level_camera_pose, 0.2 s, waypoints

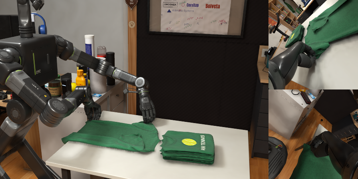R -250 716 1575, -2 100 -5, 33 5 94, 0, tips 17 48 119, 21 58 125, 4 57 124, -12 56 122, -28 58 109. L 67 715 1551, 12 99 -10, -11 11 99, 0, tips 16 -47 120, 21 -58 125, 4 -54 122, -13 -55 121, -28 -57 109. Base. Camera 1531, 0 32 95, 100 0 0
R438679644498600495533505594000t500500500i500500500m500500500r500500500l500500500 L517679638512599490489511599000t500500500i500500500m500500500r500500500l500500500 B500500500

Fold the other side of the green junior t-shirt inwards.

R437679643t501515492i499484494m501493498r500497500l500497500 L517679637t502483491i499517494m500503499r500503500l500503500
